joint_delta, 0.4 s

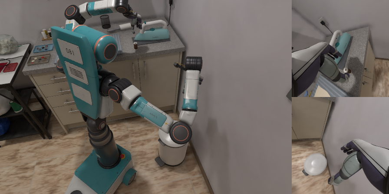R joints -1 70 48 123 84 -104 24, 387 -430 894, -20 9 -98, 98 -3 -20, 93, tips 15 -10 122, 21 103 119, 4 105 123, -13 105 119, -28 101 98. L joints 136 32 -93 99 86 -86 67, 583 58 1044, 0 1 -100, -100 0 0, 63, tips 15 -10 122, 21 -86 123, 4 -90 123, -12 -90 120, -28 -90 104. Torso joints 205. Camera -364 -677 1603, 56 42 -71, 55 -83 -5

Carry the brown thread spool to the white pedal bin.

R414421475573427532528500 L448568466540440553479505t500504500i500497499m500502500r500500500l500500500
